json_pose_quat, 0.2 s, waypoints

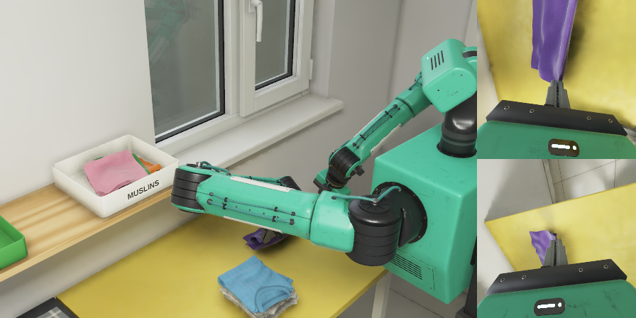R 546 -177 838, 36 1 -93, -93 0 -36, 2. L 545 73 840, 36 1 -93, -93 0 -36, 2. Base. Camera -458 1077 1907, 65 -58 -49, -67 -75 0
{"right": {"position": [0.546, -0.177, 0.838], "rotation": [0.132, -0.697, 0.694, -0.126], "gripper": 0.002}, "left": {"position": [0.545, 0.073, 0.840], "rotation": [0.133, -0.694, 0.696, -0.128], "gripper": 0.002}, "base": [0.000, 0.000, 0.000]}

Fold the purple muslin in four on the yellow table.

{"right": {"position": [0.531, -0.177, 0.827], "rotation": [0.142, -0.695, 0.691, -0.138], "gripper": 0.000}, "left": {"position": [0.531, 0.073, 0.829], "rotation": [0.141, -0.693, 0.694, -0.138], "gripper": 0.000}}
